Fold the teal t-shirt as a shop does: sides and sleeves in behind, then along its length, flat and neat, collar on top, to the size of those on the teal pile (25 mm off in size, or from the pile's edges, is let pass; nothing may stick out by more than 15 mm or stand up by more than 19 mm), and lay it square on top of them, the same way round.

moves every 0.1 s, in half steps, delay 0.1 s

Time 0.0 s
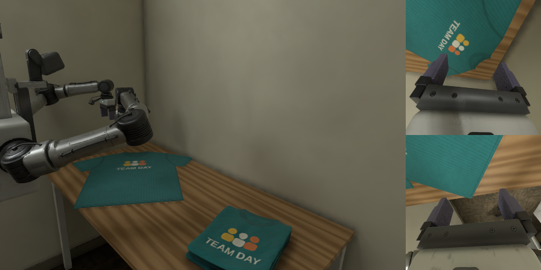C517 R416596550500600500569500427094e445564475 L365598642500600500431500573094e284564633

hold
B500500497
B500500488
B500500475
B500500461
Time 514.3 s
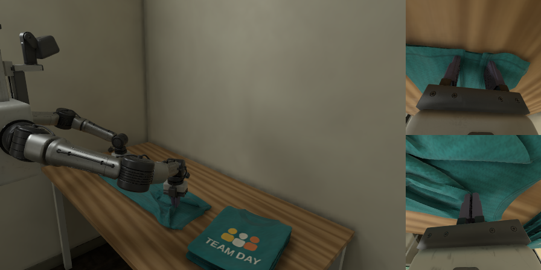C517 R475665519500600500597500475002e451592445 L387671619500600500575500566050e310595621

R506508498505500516500
R508510498505500520500
R510512499505500524500
R510512497507500524500
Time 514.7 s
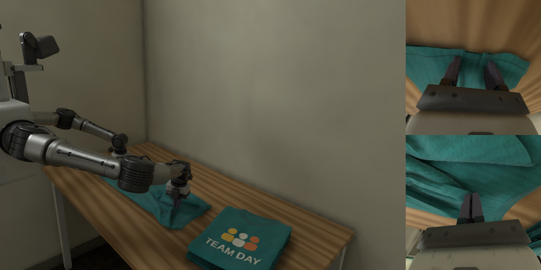C517 R477667518485599504596515475002e451594446 L387671619500600500575500566050e310595621

R510512495507500524500
R510510497507500522500
R506508498505500518500
R504506498503500512515
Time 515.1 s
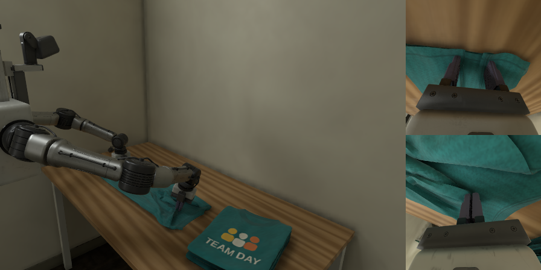C517 R479669518471595508592530476002e451597449 L387671619500600500575500566050e310595621

hold
R500502498500500502500
hold
hold
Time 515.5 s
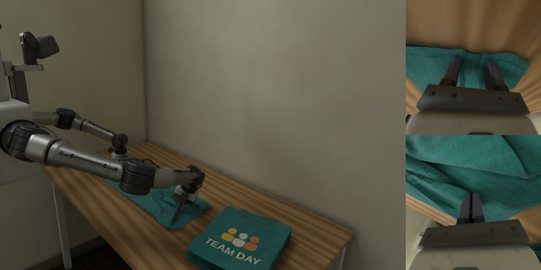C517 R479669517467594509591534476012e451597450 L387671619500600500575500566050e310595621

hold
hold
R504498498
R510494497
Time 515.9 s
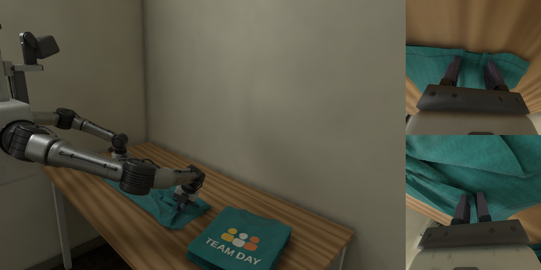C517 R480669517467594509591534476017e451597450 L387671619500600500575500566050e310595621

R510492499 L496504502
R506488498498502498500 L494498502
R502480496496506496500 L496490502e502486502
R504470492496508492500 L498478500
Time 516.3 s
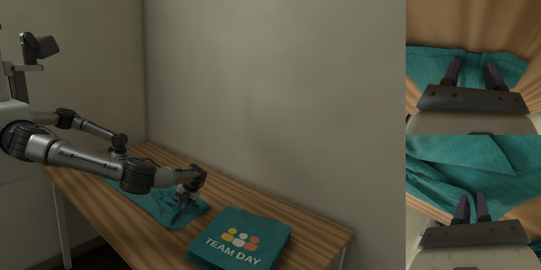C517 R481666516469595508591532473017e451596449 L386670619500600500575500566050e310594622

R505458490497512490500 L502464498
R503452486495514490540 L504458496
R499450482493516488540 L506454494500498500500
R495452478493516486540 L508454492
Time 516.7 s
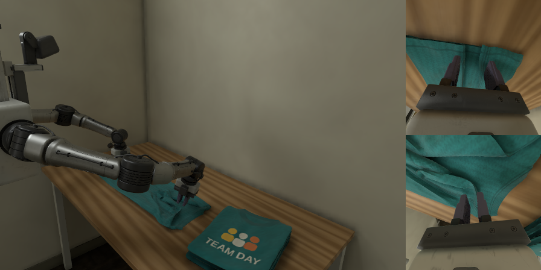C517 R481656513479597507590522463017e451591443 L387661618500600500574500567050e310589623

R489454473495516486540 L509454490500498500500
R483458471495516488540 L510456491
R478462467495516488537 L513458489
R472466465493516488500 L517458487500498500500
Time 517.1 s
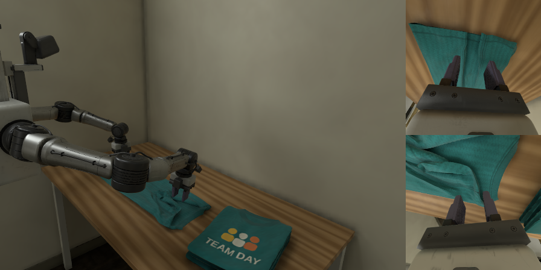C517 R478648508488599505587513453047e449586433 L389653617500600500574500568050e310585623

R468472462493516488500 L517460485e516474495
R466478462495514488500 L517466485
R468482464495512490500 L515472487498498500500
R473488471496510492500 L513478489
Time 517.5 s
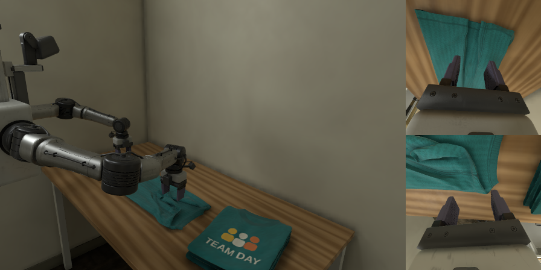C517 R471642499498600501582502443066e445583423 L393644613500600500573500569050e313580622

R481494481496508496500 L510486493
R489496489498504498500 L506490496
R494498496
hold
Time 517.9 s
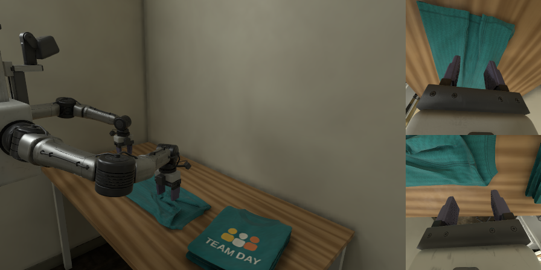C517 R469641497500600500580500440066e443582420 L394643612500600500573500569050e314579621

hold
hold
R500500498500502500508 L498500508500502500520
R500502496 L493500520500506500500
R502504492500504500500 L486500537500510500500
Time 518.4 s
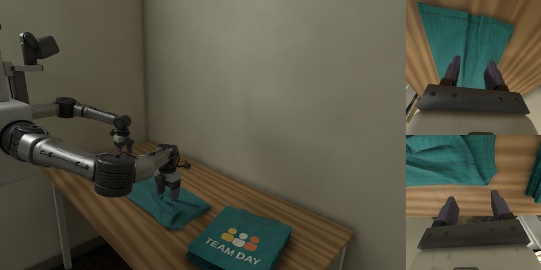C517 R469642496500600500580500440066e443582420 L393643615500600499575500567050e313580622

R503506490500504500500 L481498553500514500500
R505506486500506500500 L474498569502518500500
R505506484500508500500 L470498581502522500500e475494513
R505508484500508500500 L470498585500524500500
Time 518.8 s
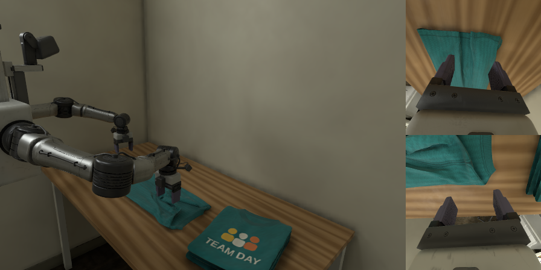C517 R470643493500600500577500436074e442581418 L387642630500600500583500556070e308580624

R507508484500508500500 L470496585500524500500
R507508484500508500500 L470500585500522500500
R505506484500508500500 L470498583500522500500
R505506486500508500500 L472500575500520500500
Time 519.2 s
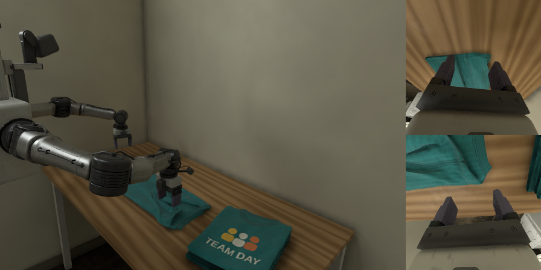C517 R471645490500600500573500431074e441580416 L381642648500600499591500541070e304581626

R505506488500506500500 L477498561502518500500
R502504492500504500500 L484498543502512500500
R500502494 L491498528500508500500
R500500496500502500500 L495500514
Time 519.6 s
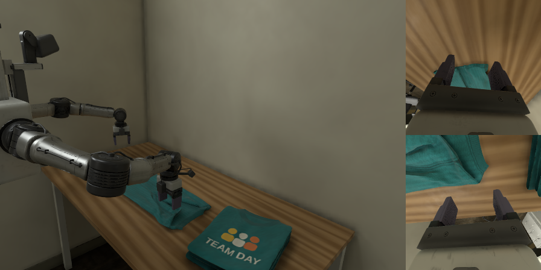C517 R471645488500600500571500429074e441580415 L378641656500600500594500533070e303581626

hold
hold
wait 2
R498500498 B502500500
R496500496 B503499500
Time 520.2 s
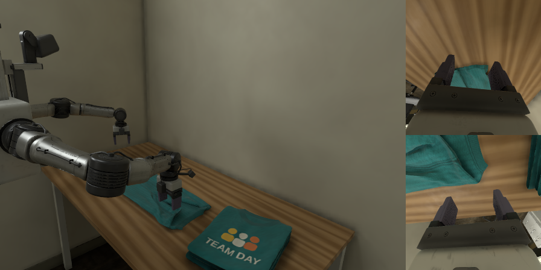C517 R471645488500600500570500429074e440579415 L378642656500600500594500533070e303582626

R494500496 B505499500
R492500492 B506500500
R489500489 B508499500
R485500489 B509498500
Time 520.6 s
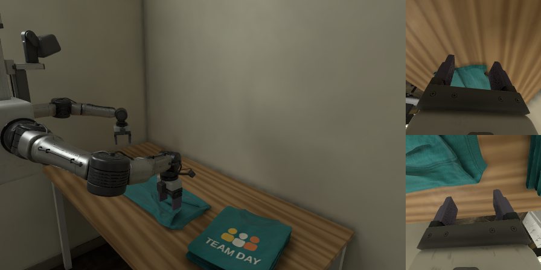C517 R471645488500600500570500429074e441579415 L380642658500600500594500533070e305582628

R487498485 B511499500
R485500483 B512499500
R479502483 B513498500
R481500479 B514498500
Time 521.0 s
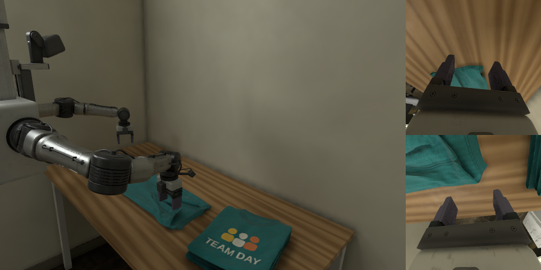C517 R471645489500600500570500429074e442577415 L383641662500600500594500533070e309582631

R481500477 B515499500
R479500479 B515498500
R475500481 B516498500
R477500475 B517498500
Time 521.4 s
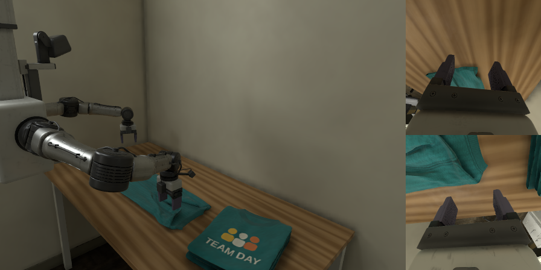C517 R471645488500600500570500429074e444575415 L388641666500600500594500533070e313582636

R475500477 B517498500
R475500479 B517498500
R475500477 B517498500
R475500475 B517498500
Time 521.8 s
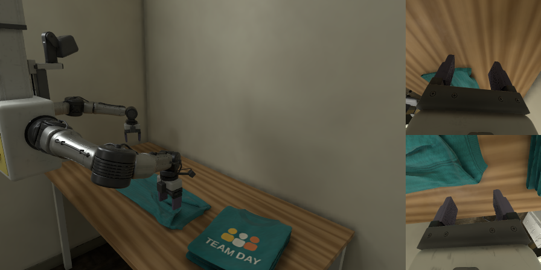C517 R471645489500600500570500429074e445573416 L393642671500600500594500533070e319582641

R477500477 B516498500
R477500479 B516498500
R479500479 B515498500
R481500479 B515498500
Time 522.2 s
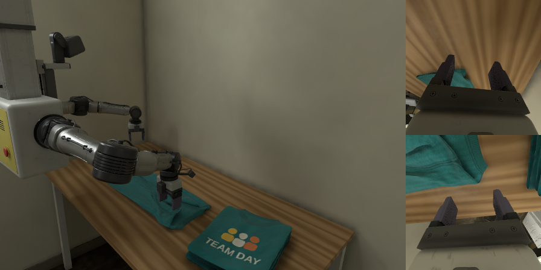C517 R471645489500600500570500429074e446570416 L398642675500600500594500533070e324582646

R481500481 B514499500
R481500483e483498485 B513499500
R481500485 B511498500
R485500485 B510499500
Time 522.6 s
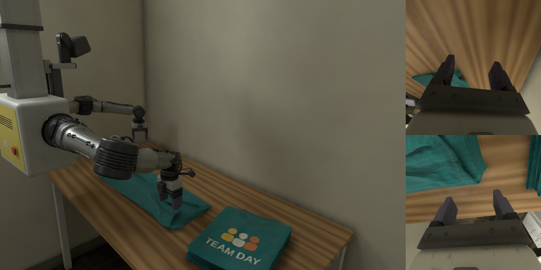C517 R471645489500600500570500429074e446569417 L402641680500600500594500533070e328582649

R491500486 B508499500
R488502491 B507499500
R492500492 B506499500
R494500494 B504500500
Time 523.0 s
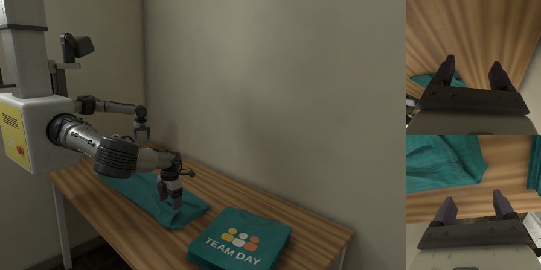C517 R472645489500600500570500429074e446567418 L404641682500600500594500533070e330582652

R498500496 B503500500
R496500498
R498500500
B499500499
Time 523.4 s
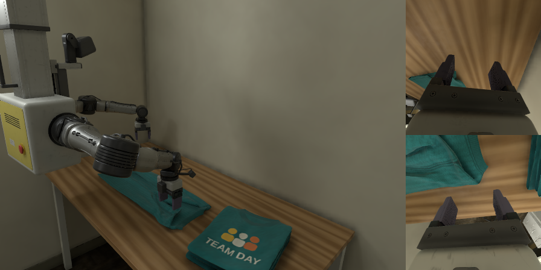C517 R472645489500600500570500429074e446567418 L405641682500600500594500533070e330582652

R500500504500498500500 B499500498
R500500506 B500500497
R502500508500498500500 B501500496
R503500510500498500500 B500500495
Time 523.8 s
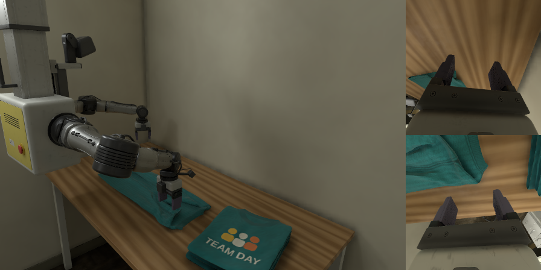C517 R471645489500600500571500429074e446568417 L406642682500600500594500533070e331582652

R503500512500498500500 B500500494
R501500512500498500500 B500500493
R503500514500496500500 B500500492
R505500516500496500500 B500500492
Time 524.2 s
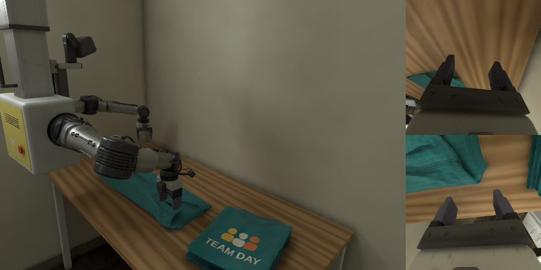C517 R471645489500600500570500429074e446569417 L409642680500600500595500531070e334582652

R505500518500496500500 B500500491
R503500518500496500500 B500500490
R505500520500496500500 B500500489
R505500522500496500500 B500500488
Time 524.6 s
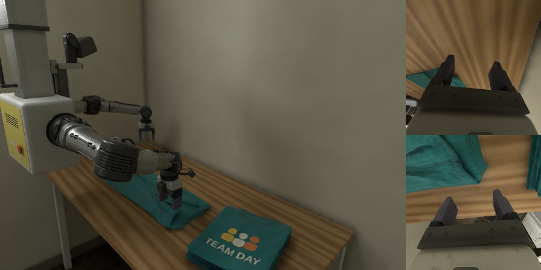C517 R471645489500600500571500429074e447570416 L413642678500600500596500528070e338582652

R505500524500496500500 B500500487
R505500526500494500500 B500500487
R507500526500494500500 B500500486
R507500528500494500500 B500500485
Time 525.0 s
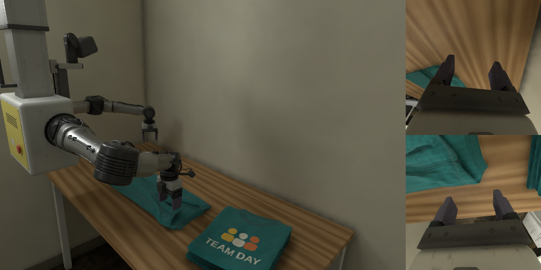C517 R471645489500600500571500429074e447573415 L419642675500600500597500525070e343582652

R506500530500494500500 B500500484
R506500532500494500500 B500500484
R506500532500492500500 B500500483
R506500534500492500500 B500500482
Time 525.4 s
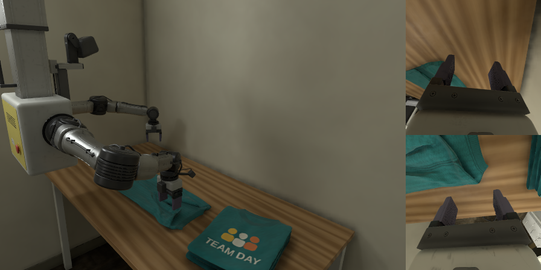C517 R471645489500600500571500429074e447575415 L427642671500600500598500520070e349582651

R508500534500492500500 B500500482
R508500536500494500500 B500500481
R508498538500492500500 B500500480
R508498538500492500500 B500500480
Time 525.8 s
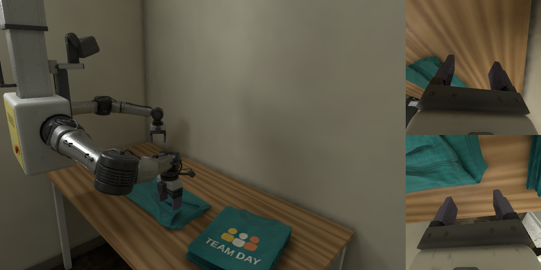C517 R471645489500600500571500429074e446579414 L435642666500600500599500515070e357582651

R508500538500492500500 B500500480
R508502540500492500500 B500500479
R508500542500490500500 B500500478
R508500542500490500500 B500500477
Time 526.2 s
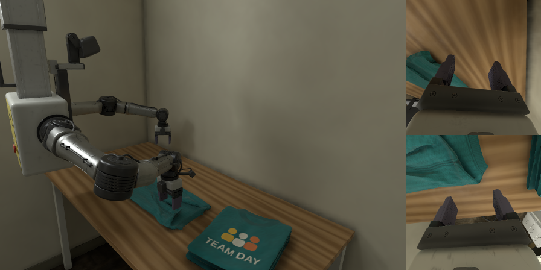C517 R472645489500600500571500429074e446582413 L445642659500600500600500508070e365582649

R510500543500492500500 B500500477
R510500545500492500500 B500500477
R510500547500490500500 B500500477
R510500547500490500500e530508536 B500500476
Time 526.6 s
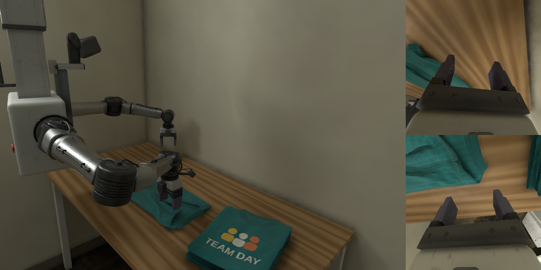C517 R472645489500600500571500429074e445585413 L453642652500600500600500502070e373582647

R510500547500490500500 B500500476
R510500547500490500500 B500500475
R510500547500490500500 B500500475
R510500549500490500500 B500500475
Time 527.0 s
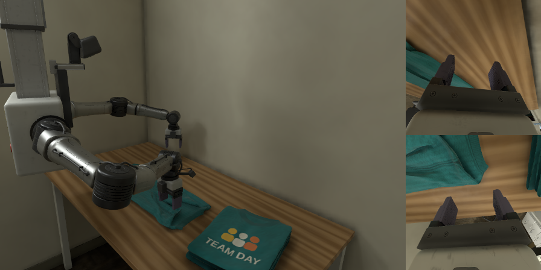C517 R472645489500600500571500429074e444587413 L463642642500600500600500494070e383582644

R510500549500490498500 B500500475
R510500549500490498500 B500500474
R510500549500490500500 B500500474
R510500549500490500500 B500500474
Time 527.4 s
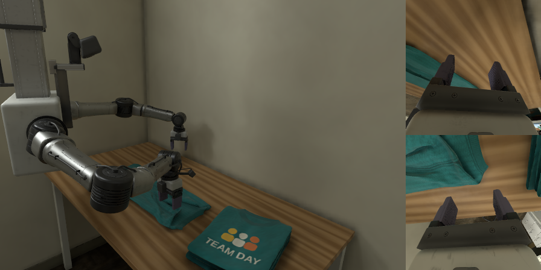C517 R472645489500600500571499429074e442590414 L471642634500600500599500487070e392582640

R509500551502490500500 B500500474
R509500551502490500500 B500500474
R509500551500488500500 B500500474
R512500549500488500500 B500500474
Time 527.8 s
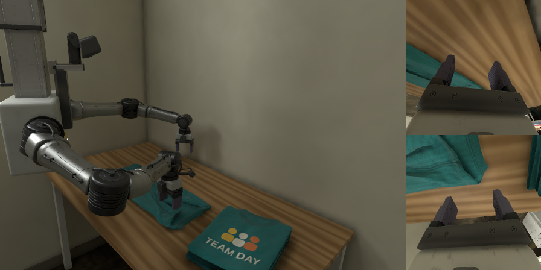C517 R472645489500600500571500429074e440592414 L480642621500600500598500479070e401582635

R512500549500490500500e528502543 B500500474
R510500549500490500500e528500543 B500500474
R509500551500490500500 B500500474
R509500551500490500500 B500500474
